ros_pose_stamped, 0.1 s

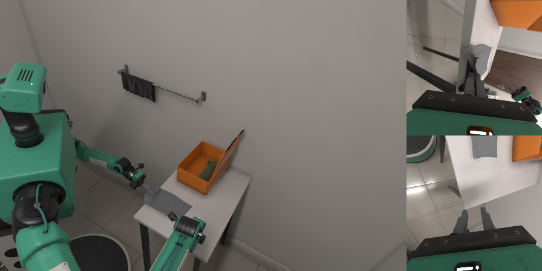R 555 -313 161, 33 27 -90, 69 59 43, 31. L 446 64 27, 57 -69 -44, 29 -33 90, 3. Base. Camera 312 -755 1063, 35 71 -61, 93 -36 10
right_pose: {position: {x: 0.5554, y: -0.3134, z: 0.1608}, orientation: {x: 0.409, y: 0.886, z: 0.197, w: 0.095}}
right_gripper: {position: 0.0309}
left_pose: {position: {x: 0.4457, y: 0.0644, z: 0.0266}, orientation: {x: 0.797, y: 0.290, z: 0.176, w: 0.500}}
left_gripper: {position: 0.0030}
base: {forward: 0.0000, left: 0.0000, turn_left: 0.000}

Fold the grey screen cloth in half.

right_pose: {position: {x: 0.5555, y: -0.3135, z: 0.1607}, orientation: {x: 0.409, y: 0.886, z: 0.198, w: 0.094}}
left_pose: {position: {x: 0.4512, y: 0.0576, z: 0.0464}, orientation: {x: 0.825, y: 0.300, z: 0.159, w: 0.451}}
left_gripper: {position: 0.0040}
